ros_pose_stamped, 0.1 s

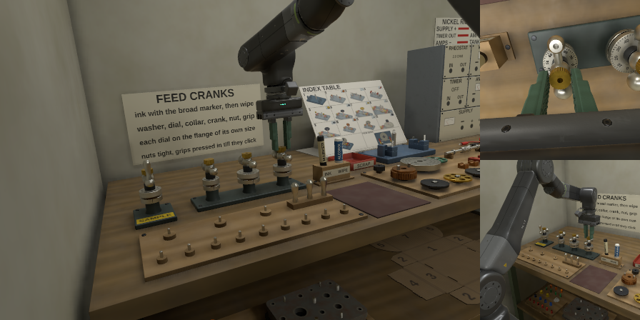R 715 54 981, -1 0 -100, 3 100 0, 24. Camera 19 415 1129, 92 -32 -22, -35 -93 -8
pose: {position: {x: 0.7155, y: 0.0541, z: 0.9807}, orientation: {x: -0.017, y: -1.000, z: 0.000, w: 0.003}}
gripper: {position: 0.0236}

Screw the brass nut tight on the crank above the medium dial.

pose: {position: {x: 0.7156, y: 0.0548, z: 0.9809}, orientation: {x: -0.117, y: -0.993, z: 0.002, w: -0.001}}
gripper: {position: 0.0136}
